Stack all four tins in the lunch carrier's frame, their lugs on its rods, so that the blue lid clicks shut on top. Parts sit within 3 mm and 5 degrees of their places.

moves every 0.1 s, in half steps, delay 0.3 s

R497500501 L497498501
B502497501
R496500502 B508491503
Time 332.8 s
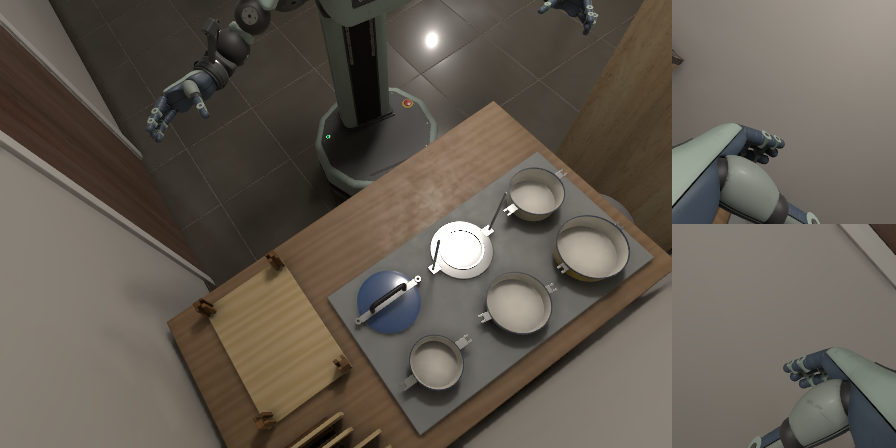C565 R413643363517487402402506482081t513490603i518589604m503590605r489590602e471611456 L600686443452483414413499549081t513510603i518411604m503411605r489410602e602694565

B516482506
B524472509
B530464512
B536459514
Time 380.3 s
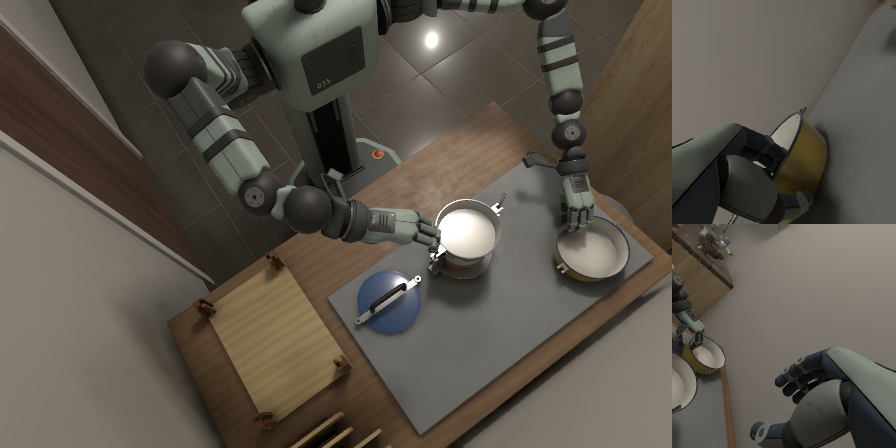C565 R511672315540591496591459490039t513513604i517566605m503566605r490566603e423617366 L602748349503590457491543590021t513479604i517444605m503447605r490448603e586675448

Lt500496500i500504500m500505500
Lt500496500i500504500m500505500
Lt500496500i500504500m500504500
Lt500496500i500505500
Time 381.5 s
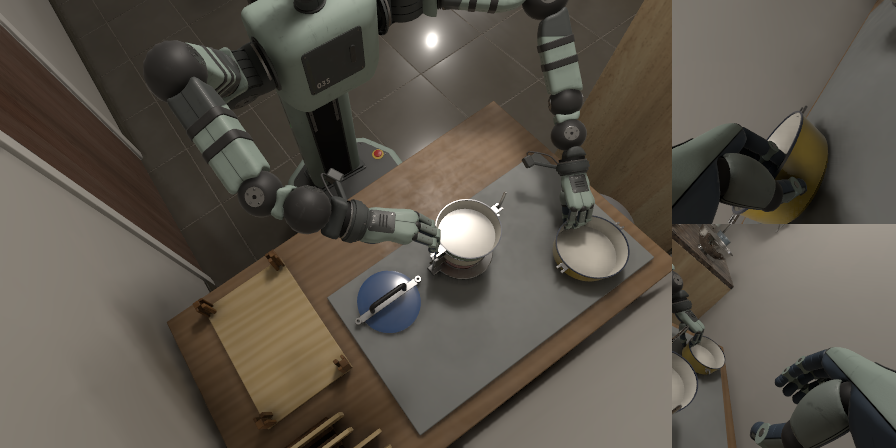C565 R511672316540591496591459490039t513513604i517566605m503566605r490566603e423617366 L602748349504590457491543590000t513467604i518454605m504459605r489459603e586674448

Lt502475486i499518491
Lt502471483i499520490m500510494r501505497
Lt501476487i499517492m500508495r500504498
L499494502
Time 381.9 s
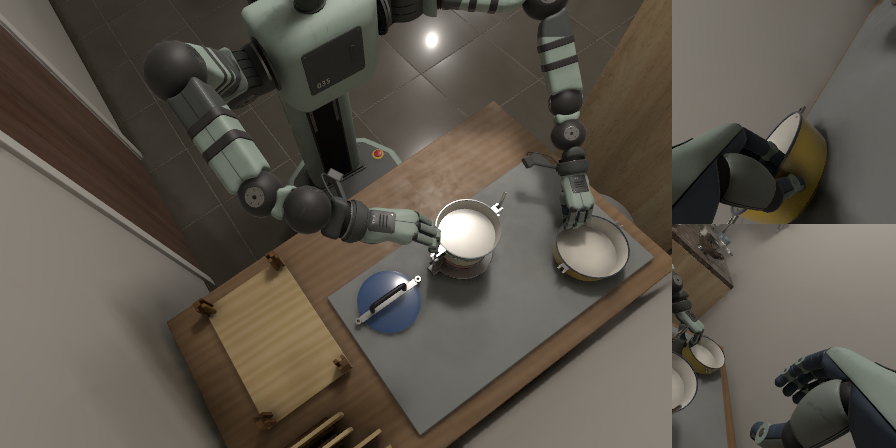C565 R511672315540591496591459490039t513513604i517566605m503566605r490566603e423617366 L602748349504590457491543590000t514466604i517455605m504459605r490461602e586674448

hold
Lt500474486i497518491r501504498
Lt500476487i497517491m501506496
Lt499476487r502505498
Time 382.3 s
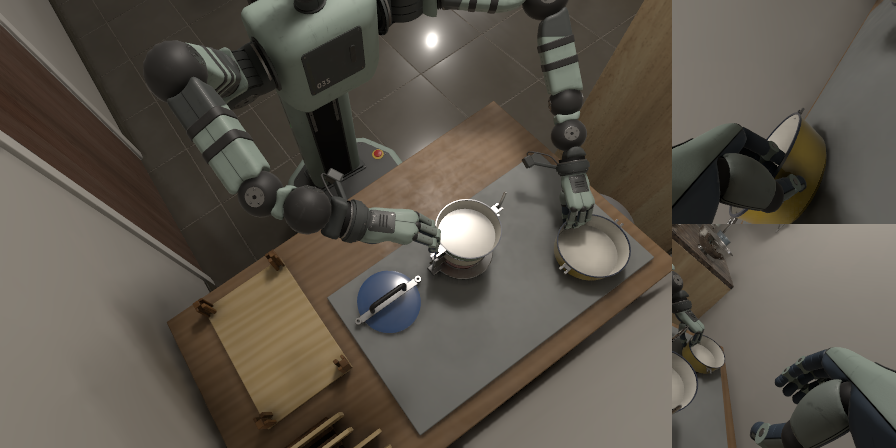C565 R511672315540591496591459490039t513513604i517566605m503566605r490566603e423617366 L602748349504590457491543590000t515466604i519455605m503460604r489461602e586674448

Lm499490502
Li498516492m498491500
Lm497492500
Lm498492501
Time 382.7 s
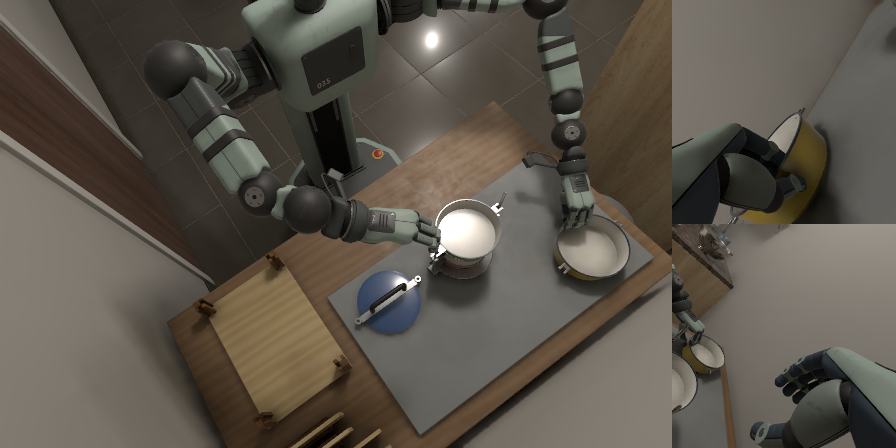C565 R511672316540591496591459490039t513513604i517566605m503566605r490566603e423617366 L602747349504590457491543590000t515466604i518455605m504460604r489462602e586674448

Lm500496502
Lm501499502
hold
hold
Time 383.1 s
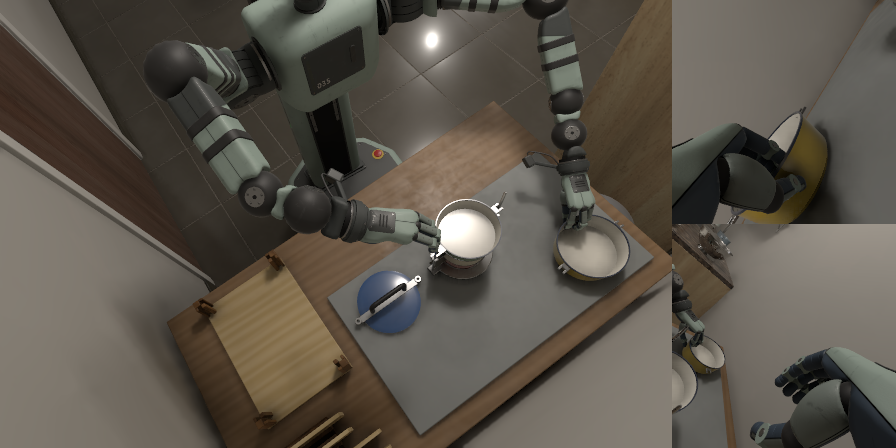C565 R511672316540591496591459490039t513513604i517566605m503566605r490566603e423617366 L602747349504590457491543590001t515466603i519455605m501450605r490461603e586674448

hold
hold
L496472502e503496508
L493444502
L480420504
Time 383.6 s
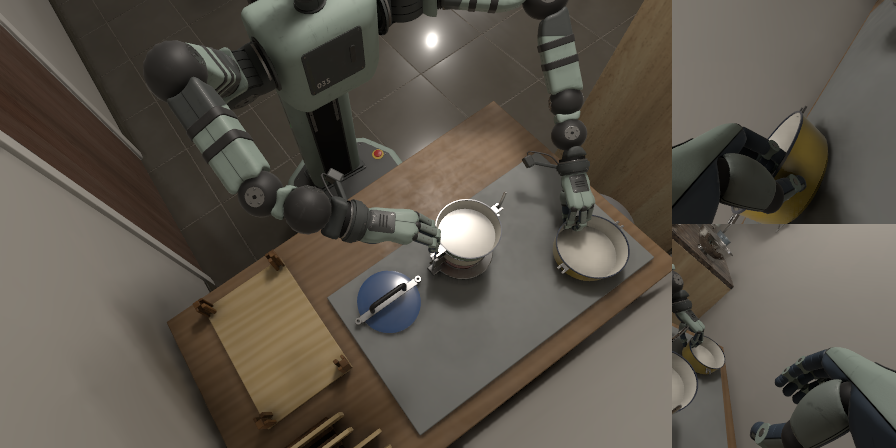C565 R511672316540591496591459490039t513513604i517566605m503566605r490566603e423617366 L602747349504590457491543590001t515466603i519455605m502449607r490461603e587674448

L465408507498500499500
L452406506
L444410507498500499500
L441412507496502499500
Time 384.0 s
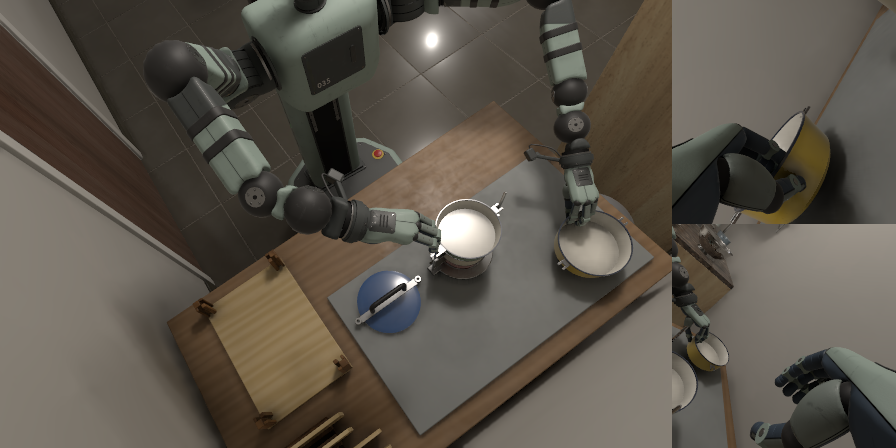C565 R511672315540591496591459490039t513513604i517566605m503566605r490566603e423617366 L601740349504590457490543590001t515466603i519455605m502449607r489460603e587669452

L441412507
L441412507498500499500e493468515
L441412507498500499500e491466513
L435416507e491466508
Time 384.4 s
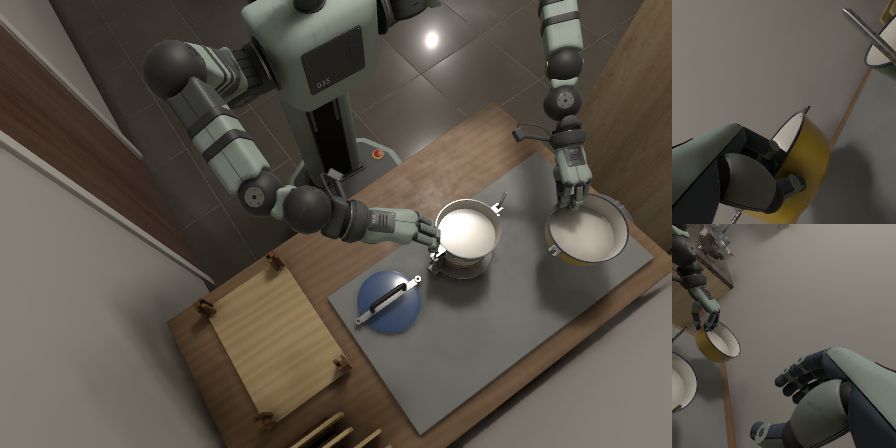C565 R510672315540591496591459490039t513513604i517566605m503566605r490566603e423617366 L589718350504590456491544589001t515466603i519455605m502449607r489460603e587660460

L428422507497500497500e489462498
L418436509
L410452509497500500500
L401476510497500500500
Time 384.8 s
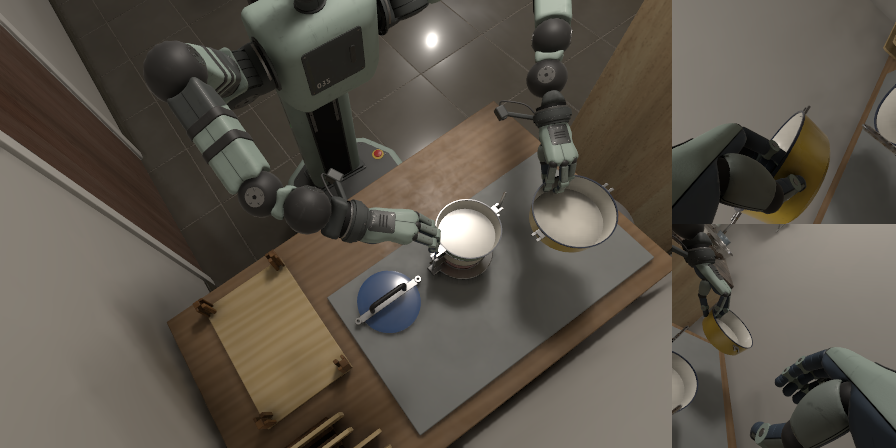C565 R511672316540591496591459490039t513513604i517566605m503566605r490566603e423617366 L578702351504589455492545589001t515466603i519455605m502449607r489460603e585652463

L397494509496502499500
L396508510
L401512510
L418512509498500499500
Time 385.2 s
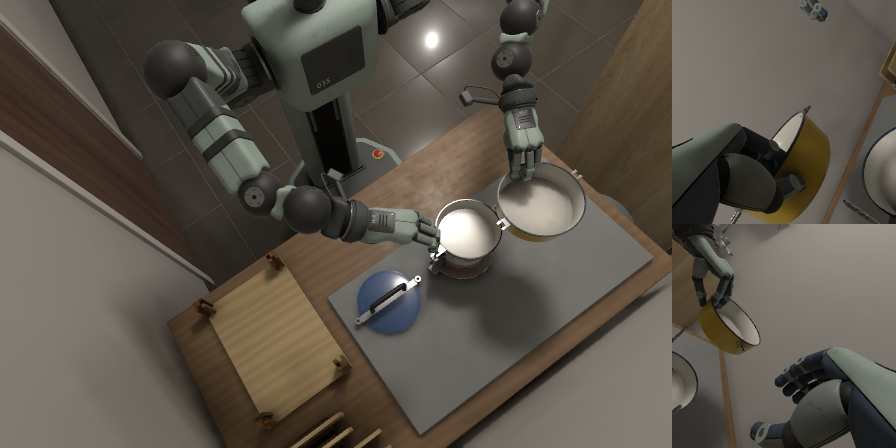C565 R510672316540591496591459490039t513513604i517566605m503566605r490566603e423617366 L558690353505588453492547588001t515466603i519455605m502449607r489460603e581644460

L441508507
L469502505
L490500505497500500500
hold
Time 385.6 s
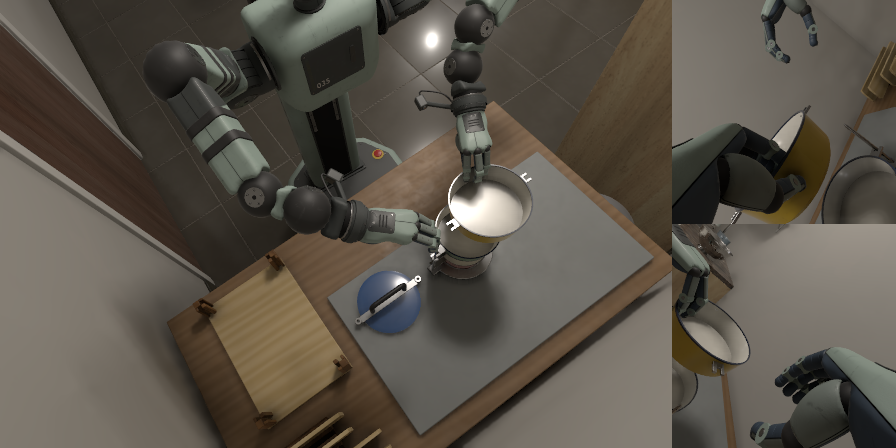C565 R510672315540591496591459490039t513513604i517566605m503566605r490566603e423617366 L538692354505588452493548588001t515466603i519455605m502449607r489460603e575634449

hold
hold
hold
hold
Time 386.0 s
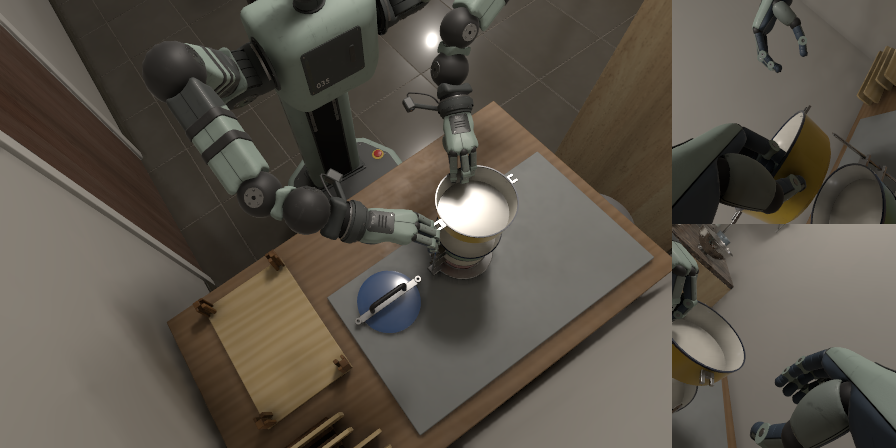C565 R510672315540591496591459490039t513513604i517566605m503566605r490566603e423617366 L534693355505587452492549587001t515466603i519455605m502449607r489460603e572632446

L499498502
hold
hold
L496512499500494500500
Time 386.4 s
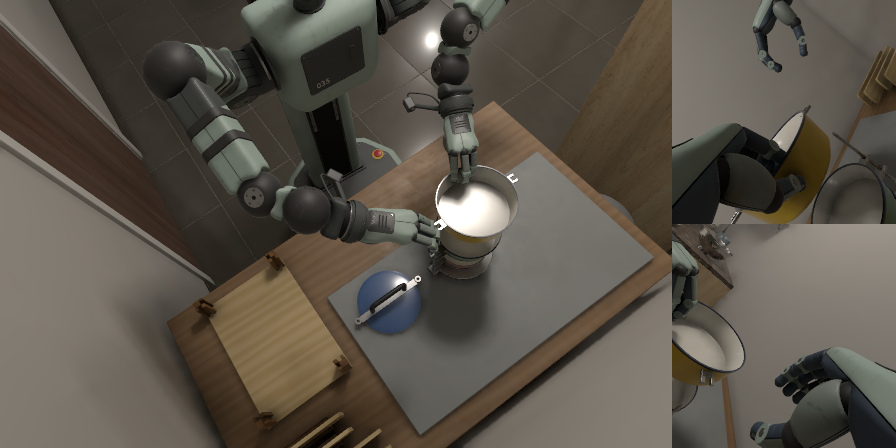C565 R510672315540591496591459490039t513513604i517566605m503566605r490566603e423617366 L534693355505587452492549587001t515466603i519455605m502449607r489460603e572632446

L493528496502490501500
L494546498502492501500e493516457
L497554500e509534465
L499548504e512534476
L499532504498500499500e509526484
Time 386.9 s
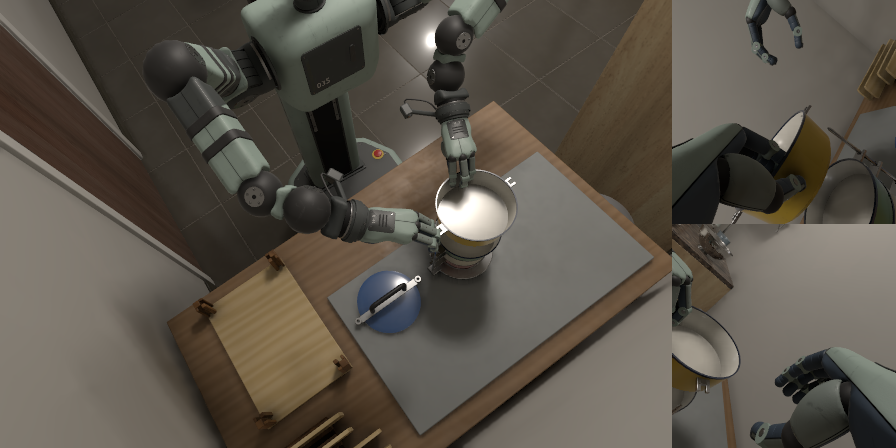C565 R510672316540591496591459490039t513513604i517566605m503566605r490566603e423617366 L534696354507588453489548587001t515466603i519455605m502449607r489460603e570632442

L497522503
L497520503
L497520503
L497518503
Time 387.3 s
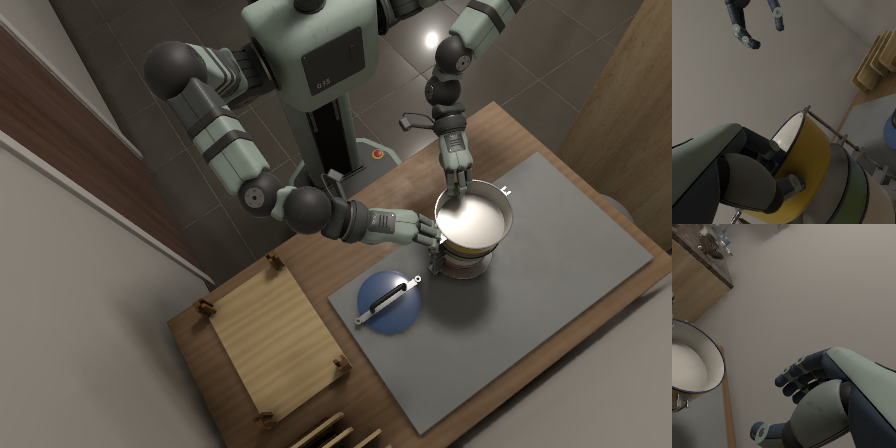C565 R511672315540591496591459490039t513513604i517566605m503566605r490566603e423617366 L533707354507588453487547587001t515466603i519455605m502449607r489460603e572638436

L497518503
L497516503
L497510503
hold
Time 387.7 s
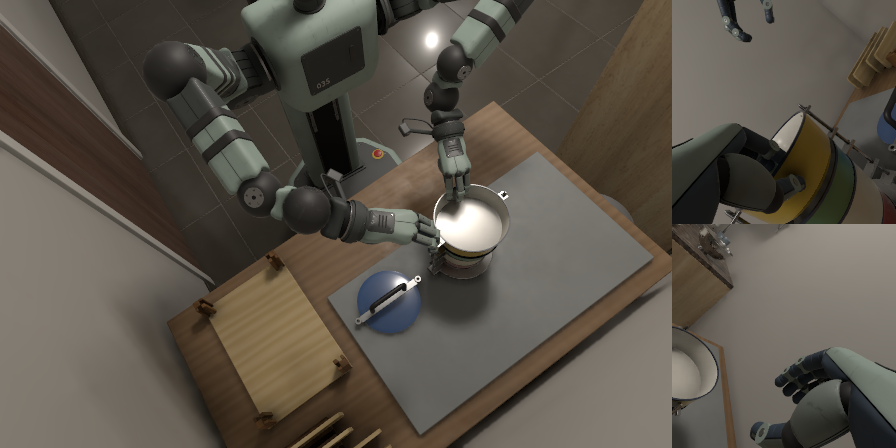C565 R510672315540591496591459490039t513513604i517566605m503566605r490566603e423618366 L533712354508588453487547587001t515466603i519455605m502449607r489460603e573641434

hold
R496510502501504498500t500499500i500501500m500501500r500501500 L499498502t499482491i498513494r501505498
R492522501501510498500 Lt499494498i499504499r500502499
R489534498501516498500 Lt499500500i499500500r500499500
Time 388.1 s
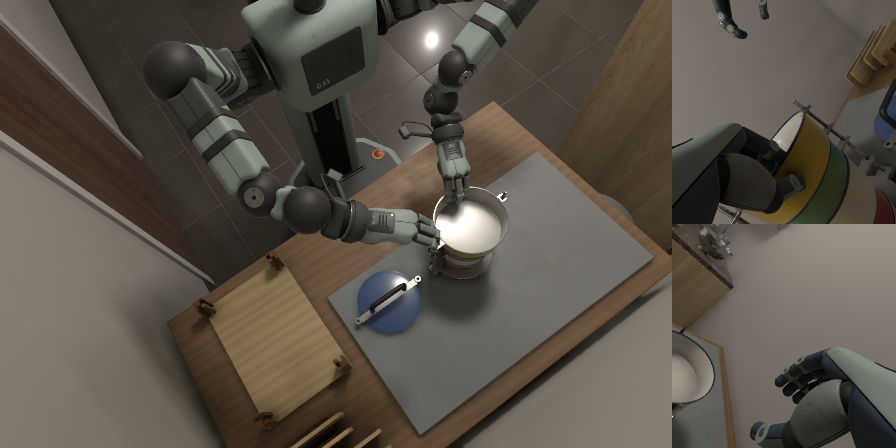C565 R510672315540591496591459490039t513513604i517566605m503566605r490566603e423617366 L533714354508588453488547587001t515465603i519455605m502449607r489460603e574643433

R486544498501520498500 Lt499500500i499499500m500499500
R486552498503522500500 Lt499500500i499499500m500498500r500499500
R486552498503524500500 Lt499500500r500499500
R486554498504524498500 Lt499502500i500497500m500496500r501497500
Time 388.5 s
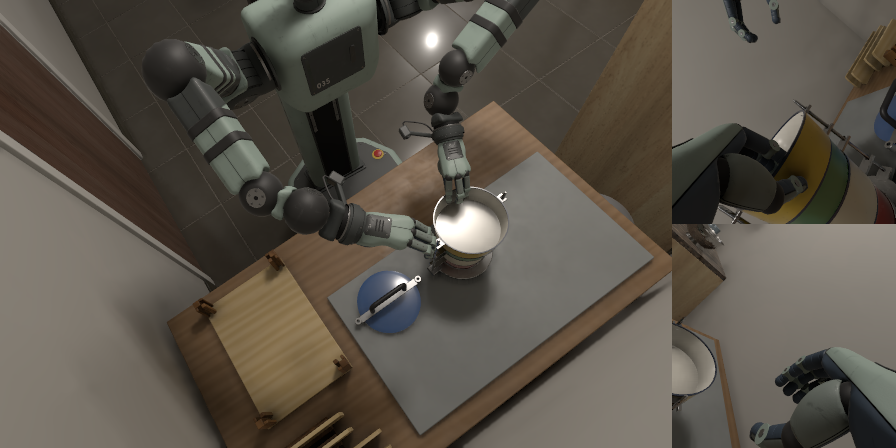C565 R509678315541591493589458482041t513513604i517566605m503566605r490567603e423617367 L533714354507588453487548587004t516467604i520453606m502449607r489458604e574643434

R486554498504524498500 Lt499507500i500492499m500495499r501494499
R484554497503524500500 Lt498513500i499488499m501493499r501489499
R484552497501524498500 L499498502t498514500i499488500m501492499r500483499
R486552498501524498500 L499486504t499513500i499489500m501491499r500483499
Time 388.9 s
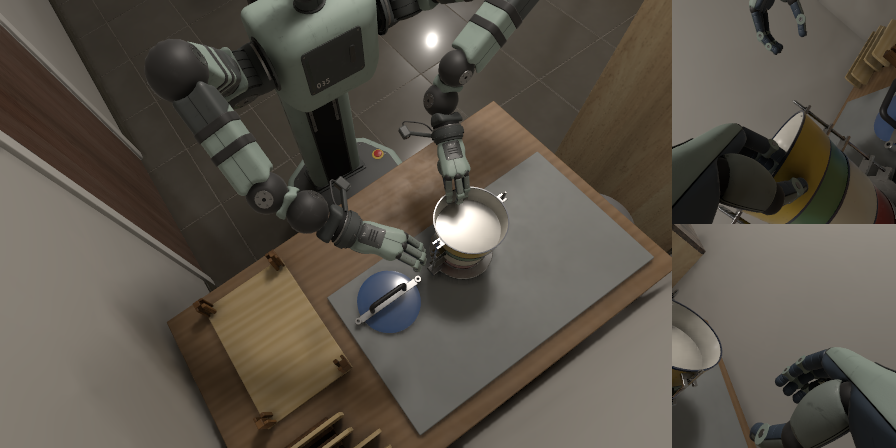C565 R506690314540591489584459465041t513513604i517566605m503566605r490567603e424617367 L533714354508588453488548587008t515469604i519451606m502446607r490456604e574644433

R486554498503524500500 L498472506i499493500
R486554498504524498500 L499450507r500493500
R486554498503524497500 L506436508502502501500
R486552498501524498500 L532428509503510500500
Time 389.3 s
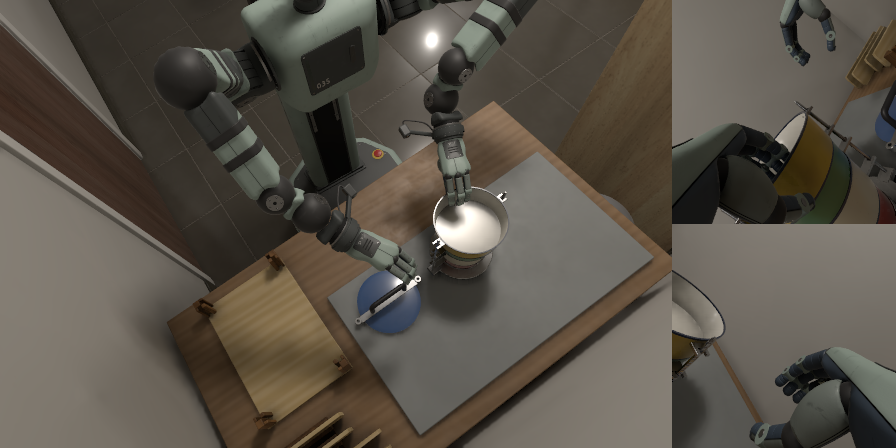C565 R503701313538591483576459449041t513513604i517566605m503566605r490567603e427619365 L533712355508588453488548587035t513484604i518437605m503436605r490438602e574643434

R486552498503524500500 L562428508504518501500
R490552499503524500500 L580430508504524501500e549546614
R490554499503522500500 L587434506504526501500e534544593
R487552497504522498500 L585438505506526500500e519532567
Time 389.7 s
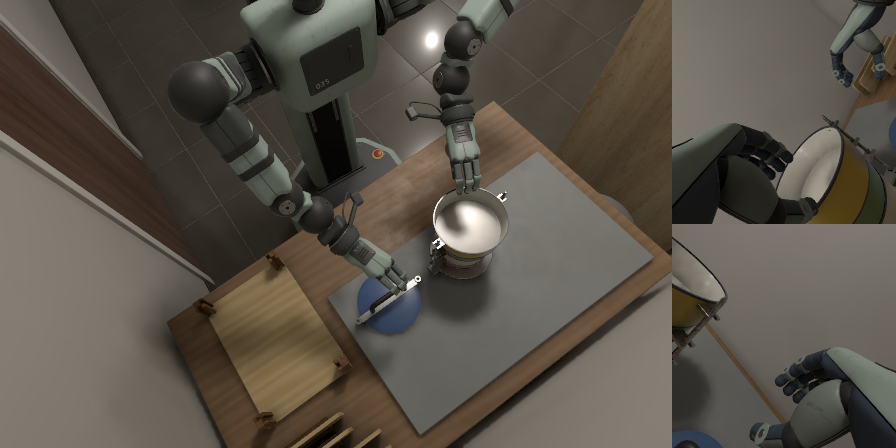C565 R499713311536591479565459436041t513513604i517566605m503566605r490567603e431623361 L538699356505589454492546588040t513487604i518435605m504434605r490434602e575637444

R485546495503522497500 L582438503506524500500
R487534497501516498500 L580438503506524500500
R490522499500510500500 L575440504506524500500
R494510500500506500500 L563450504504520501500
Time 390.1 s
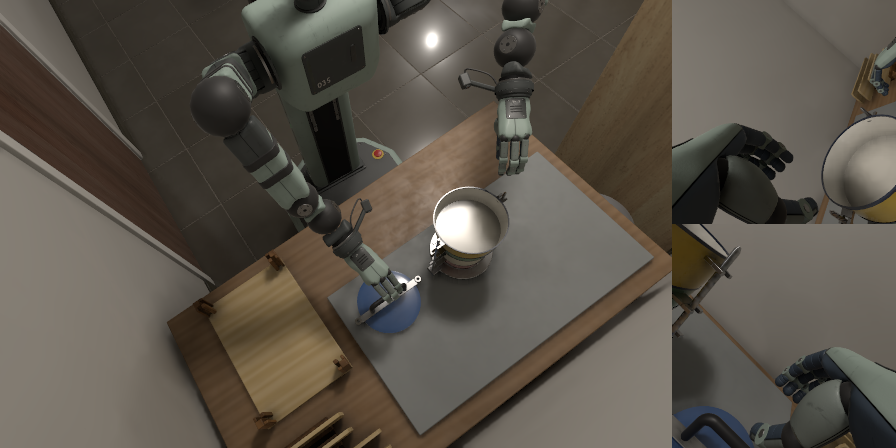C565 R498724311533591476554461426041t513513604i517566605m503566605r490567603e437629357 L554687357497590456506544590040t513487604i518435605m504434605r490434602e582645465

L544464504503516500500
L521480503
hold
hold
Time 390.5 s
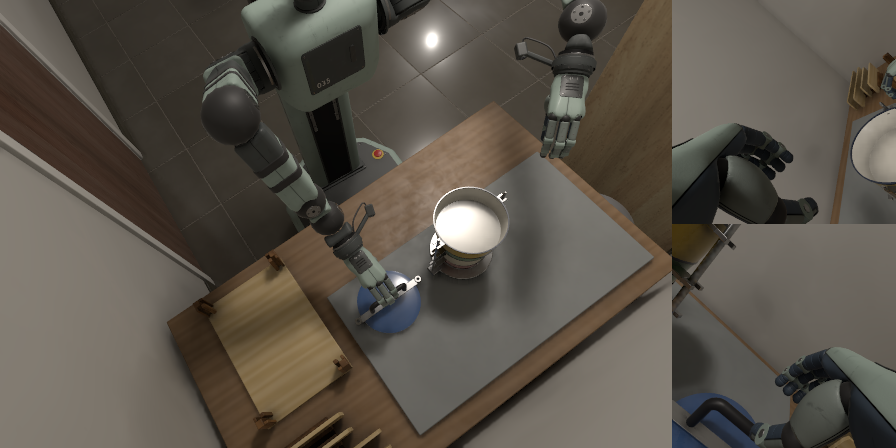C565 R496729310531591473547461421041t513513604i517566605m503566605r490567603e440632356 L572674358489591461522541588040t513487604i518435605m504434605r490434602e582645468

hold
hold
hold
hold
L496500499
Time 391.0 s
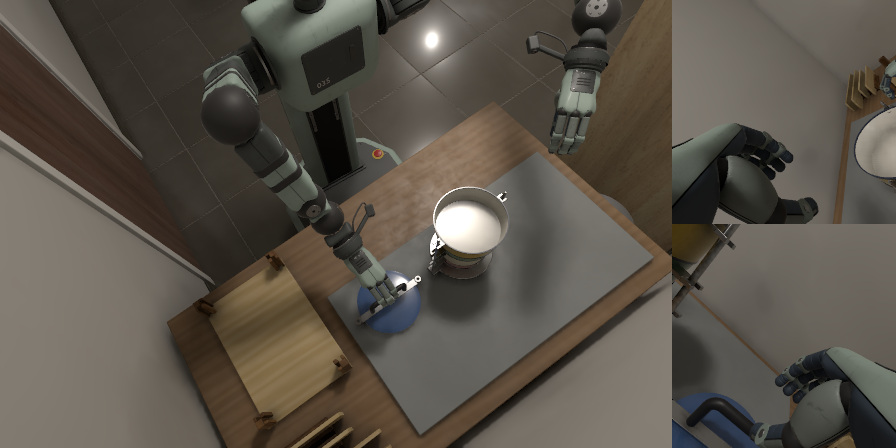C565 R496729310531591474547461421041t513513604i517566605m503566605r490567603e440632356 L574672358488591461524541588040t513487604i518435605m504434605r490434602e582644467

hold
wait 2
R498518499t500503500i500496500m500497500r500496500
R500536494t500505500i500495500m500495500r500495500
R501546493i500495500r500494500
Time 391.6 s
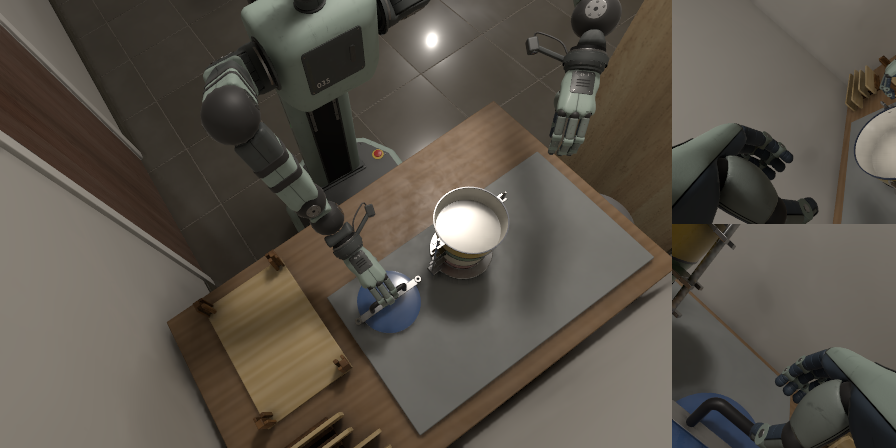C565 R496729310531591474547461421041t513513604i517566605m503566605r490567603e440632356 L574673358488591461524541588040t513487604i518435605m504434605r490434602e582644467

R501548493t500504500i500495500m500495500r500494500
R501544496t500504500i500495500m500495500r500494500
R501534496i500495500m500495500r500494500
R500518497t500503500i500495500m500495500r500494500
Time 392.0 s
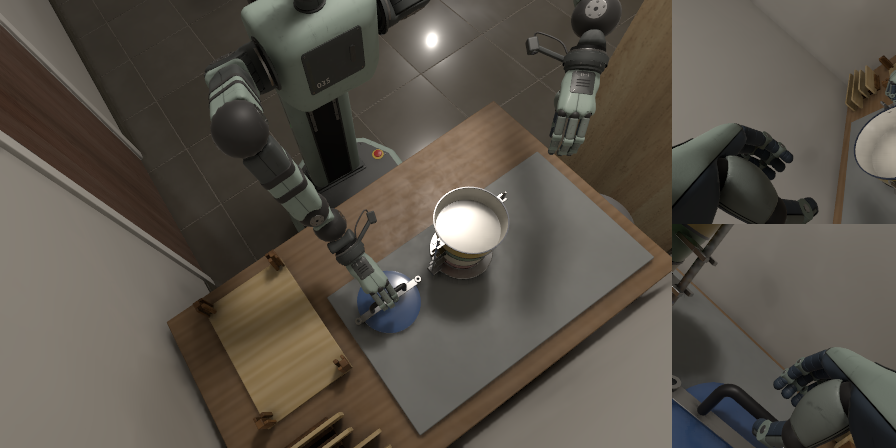C565 R496737309531591474547461421032t513517604i517561605m503562605r490561603e442637353 L574673358488591461524541588040t513487604i518435605m504434605r490434602e582644467

R497506500t500503500i500495500m500495500r500494500
Rt500504500i500494500m500495500r500494500
Rt500504500i500494500m500495500r500494499
Rt500504500i500494500m500495500r500494499
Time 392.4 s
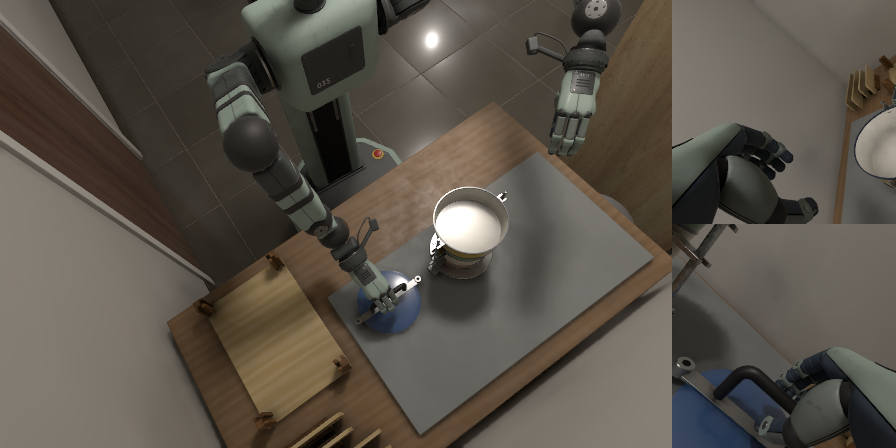C565 R497744308531591474547461421023t513520604i517555605m503556605r490554603e445644350 L574673358488591461524541588040t513487604i518435605m504434605r490434602e582644467

Rt500504500i500494500m500495500r500494500
Rt500504500i500494500m500495500
Rt500504500i500494499m500495500r500496500
Rt500504500i500496499m500495500
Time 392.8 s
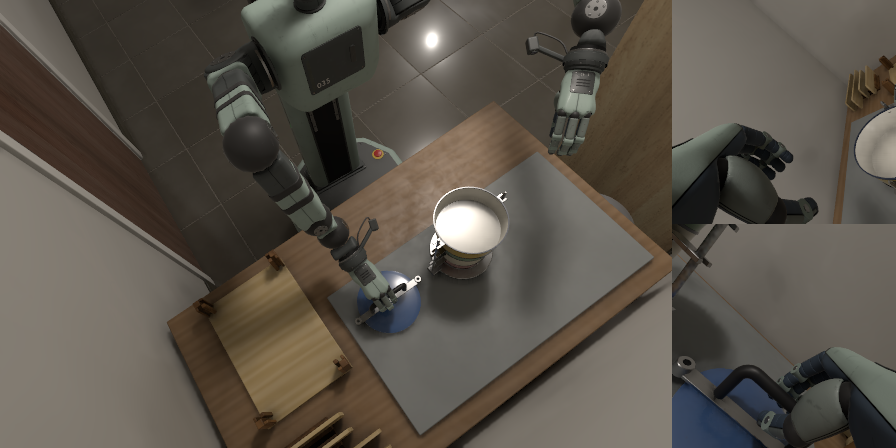C565 R497744308531591474547461421013t513524604i517549606m503550605r490548602e445644350 L574673358488591461524541588040t513487604i518435605m504434605r490434602e582644467

Rt500505500i500499499m500496500
Rt500505500
Rt500505500
Rt500505500
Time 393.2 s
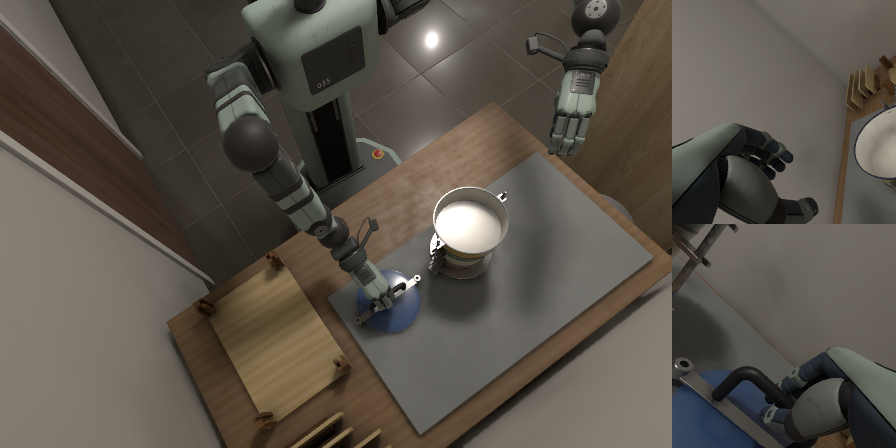C565 R497743308531591474547461421001t513529604i517543605m503544605r490542602e445644350 L574673358488591461524541588040t513487604i518435605m504434605r490434602e582644467

Rt500508497i500496499m500498499r500497500
Rt502522489i499488494m501493496r500496500
Rt505533479i498479489m501490494
Rt506534477i498478487m501490494r501494497
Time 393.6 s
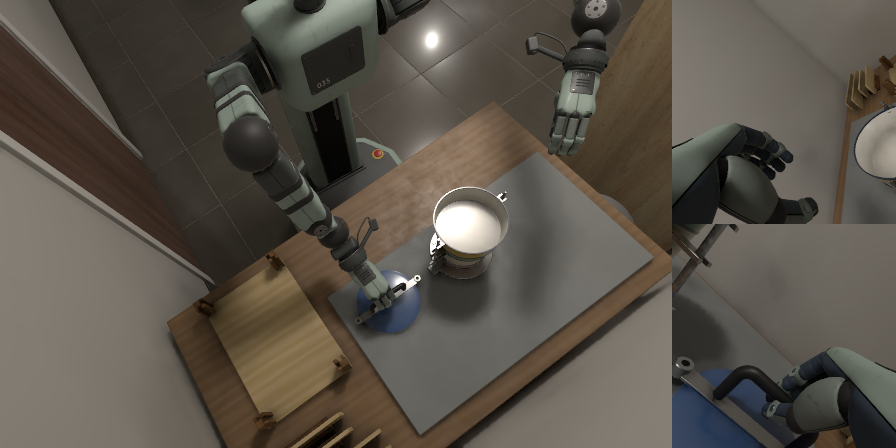C565 R497744308531591474547461421000t513533605i517544605m503542605r490542602e445644350 L574673358488591461524541588040t513487604i518435605m504434605r490434602e582644467

Rr501494497
R499496502
Ri497477487r501497499
R499496502
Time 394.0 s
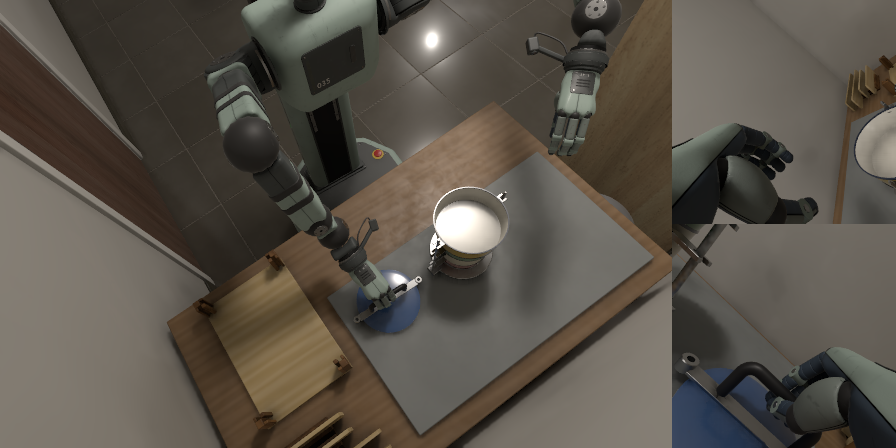C565 R497744308531591474547461421000t513539602i518543605m503537602r490538602e445644350 L574673358488591461524540588040t513487604i518435605m504434605r490434602e582644467

Rr501497499
hold
Rt505530480
Rt507529480
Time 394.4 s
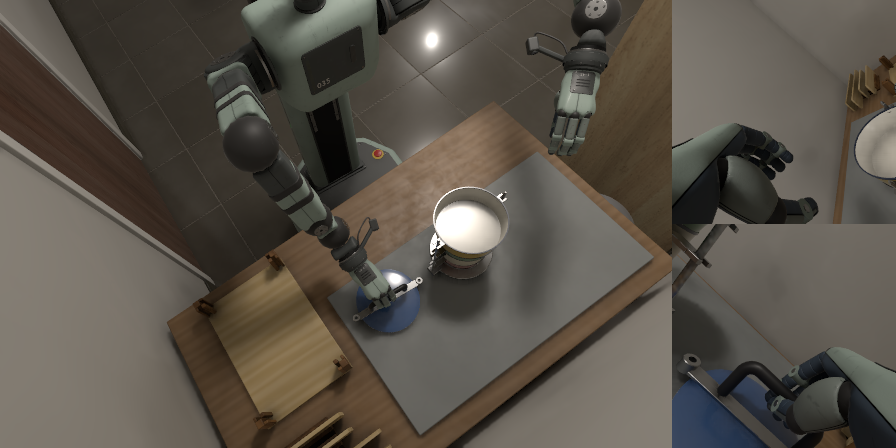C565 R497743308531591474547461421000t513540602i518544605m503536602r490538602e445644350 L574673358488591461524541588040t513487604i518435605m504434605r490434602e582644467

hold
hold
hold
Ri497476486m501496498
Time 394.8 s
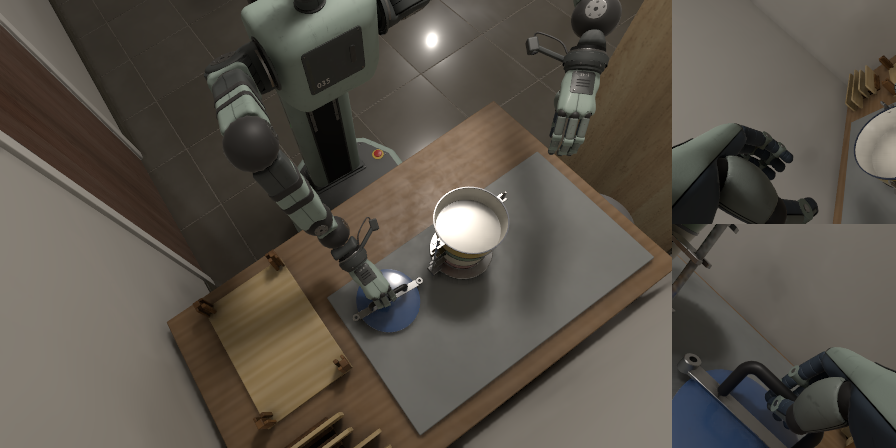C565 R497743308531591474547461421000t513540602i518544605m503536602r490537602e445644350 L574673358488591461524541588040t513487604i518435605m504434605r490434602e582644467

hold
hold
hold
hold
hold
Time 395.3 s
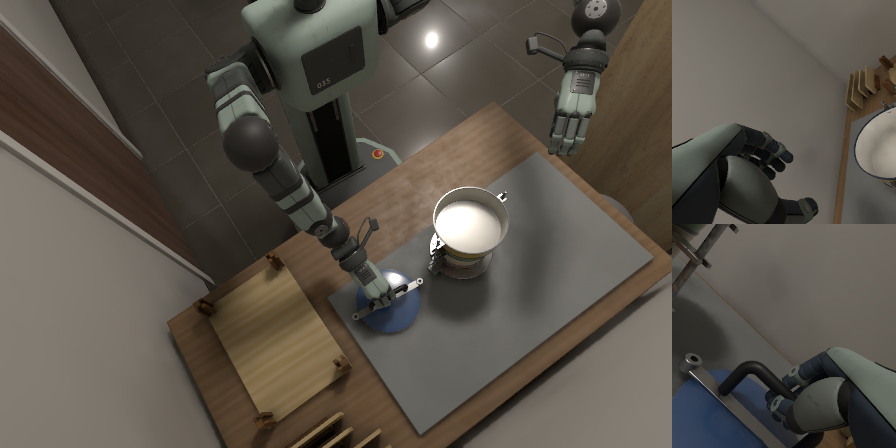C565 R497743308531591474547461421000t513540602i518544605m503535602r490537602e445644350 L574673358488591461524541588040t513487604i518435605m504434605r490434602e582644467

R497472503
R496442502
R497414500500498500500
R499398502
R497392500500498497500
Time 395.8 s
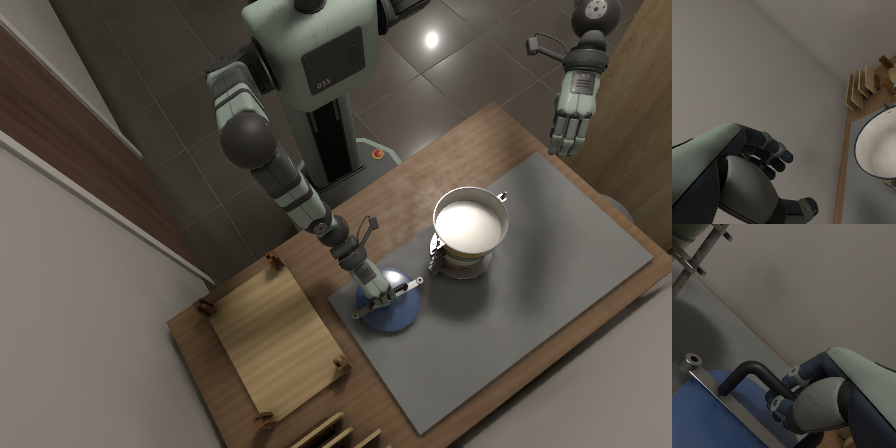C565 R497740308531591474547461421000t513540602i518544605m503535602r490537602e444642351 L574673357488591461524540588040t513487604i518435605m504434605r490434602e582644467

R496392502500496497500
R497392500
R499392502498496499500
R509394508
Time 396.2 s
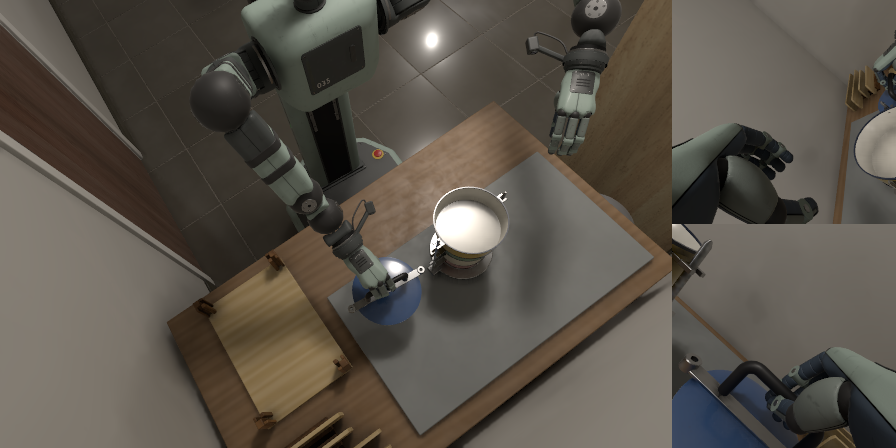C565 R497718308533591474548460422000t513540602i518544605m503535602r490537602e438627359 L574673358488591461524541588040t513487604i518435605m504434605r490434602e582644467

R521400518498496499500
R545420534498496499500
R566444546500496497500
R580470554500496497500
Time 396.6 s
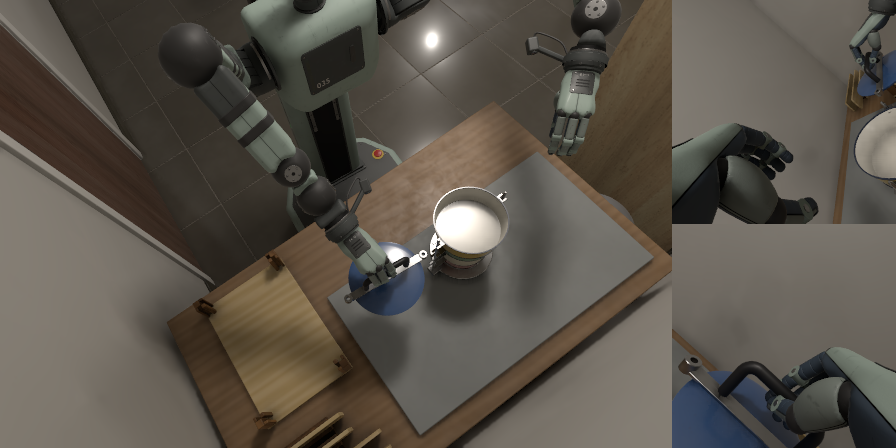C565 R498696309534590474550459423000t513540602i518544605m503535602r490537601e430615371 L574673357488591461524540588040t513487604i518435605m504434605r490434602e582644467

R585488558497496497500
R585498561
R585500561498496499500
R584506559500496497500e561518518
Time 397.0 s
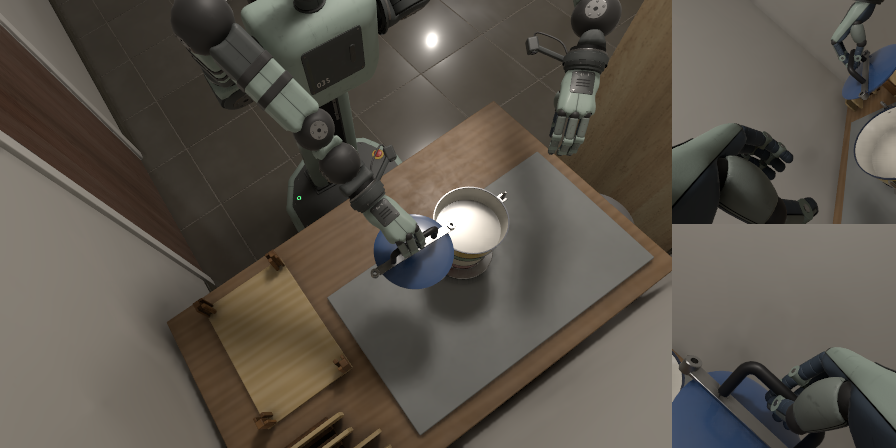C565 R511686317536590475551458425000t513540602i518544605m503535602r490537601e436609381 L574673358488591461524541588040t513487604i518435605m504434605r490434602e582644467

R579512558500496497500e549526498
R563514547498496499500e537528485
R543512532e527524481
R521506518500498497500e517514486
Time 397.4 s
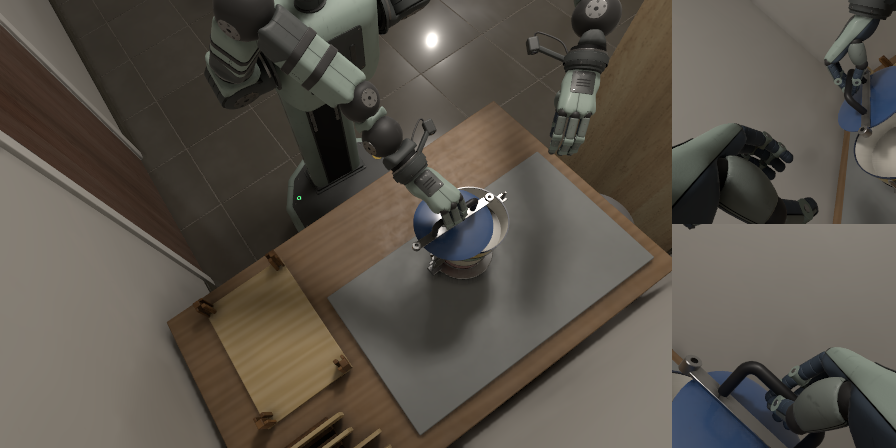C565 R530686330537589475553457427000t513540602i518544605m503535602r490537601e450611388 L574673358488591461524541588040t513487604i518435605m504434605r490434602e582644467

Re508506494
hold
hold
R497496500
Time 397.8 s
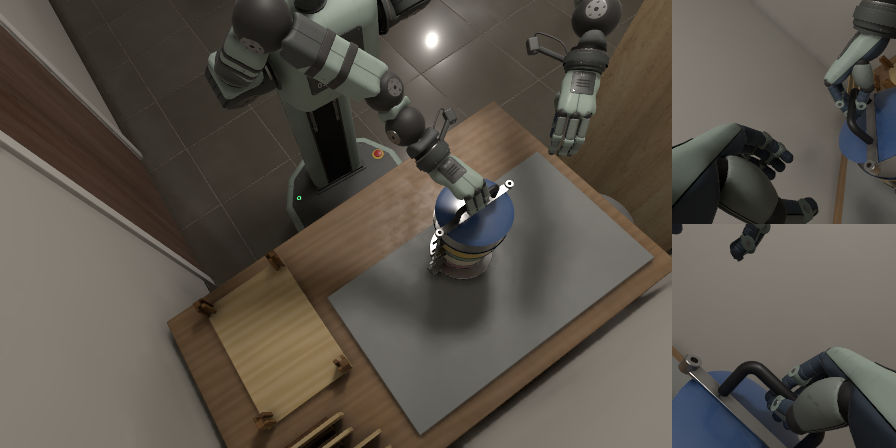C565 R542689338539589475554456428000t513540602i518544605m503535602r490537601e455616385 L574673357488591461524541588040t513487604i518435605m504434605r490434602e582644467

hold
R497508500
R497528500500500497500
R499536502
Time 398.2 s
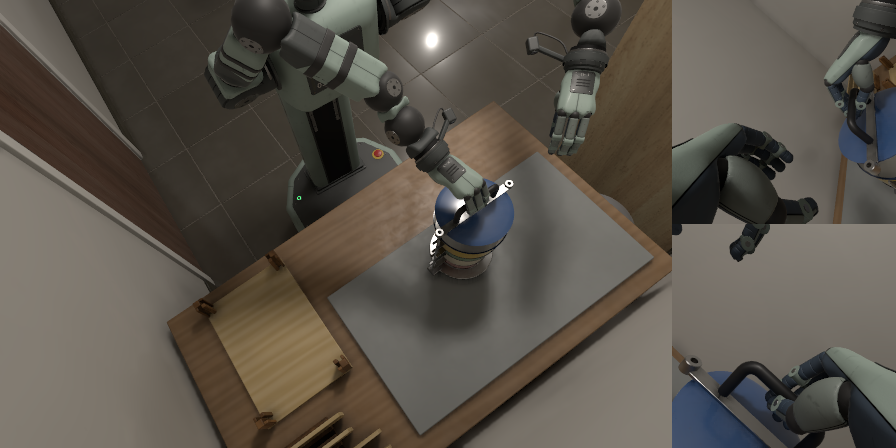C565 R541689338539589475554456428000t513540602i518544605m503535602r490537601e455615385 L574673358488591461524541588040t513487604i518435605m504434605r490434602e582644467

R499530502
R496524502
R496520502
R496514502
